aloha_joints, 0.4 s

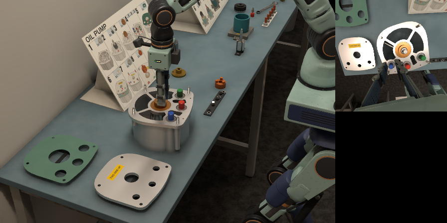R joints -30 29 7 94 -4 57 28, 450 299 196, 0 0 -100, 18 -98 0, 27. Torso joints 387. Base. Camera -125 1494 1101, 34 -73 -59, -91 -42 -1
[-0.524, 0.509, 0.126, 1.648, -0.074, 0.989, 0.493, 0.20, 0.387, 0.000, 0.000, 0.000]

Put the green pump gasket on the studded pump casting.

[-0.524, 0.509, 0.126, 1.648, -0.074, 0.989, 0.494, 0.20, 0.387, 0.000, 0.067, 0.000]
